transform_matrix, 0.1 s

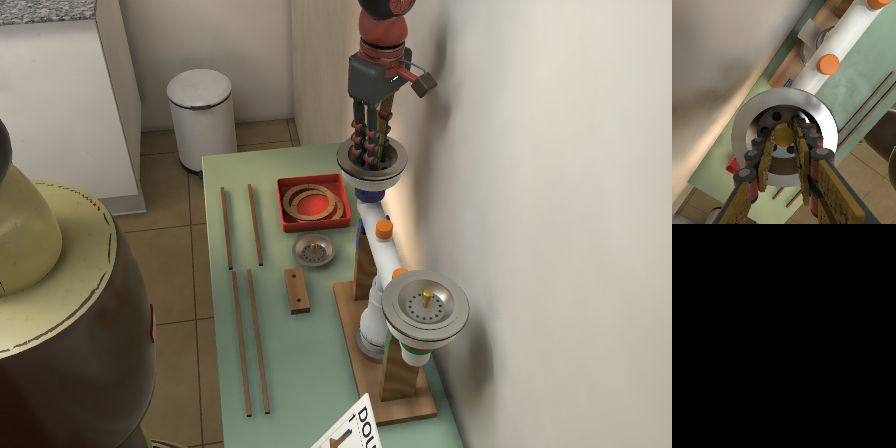R 582 134 329, -1 0 -100, -78 -63 1, 22. Camera 351 -675 1011, 15 69 -71, 98 -19 2
matrix: 0.630 -0.777 -0.006 0.582 -0.777 -0.630 -0.003 0.134 -0.002 0.007 -1.000 0.329; gripper: 0.022

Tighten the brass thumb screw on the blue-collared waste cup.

matrix: 0.589 -0.808 -0.008 0.582 -0.808 -0.589 -0.003 0.133 -0.002 0.008 -1.000 0.329; gripper: 0.014
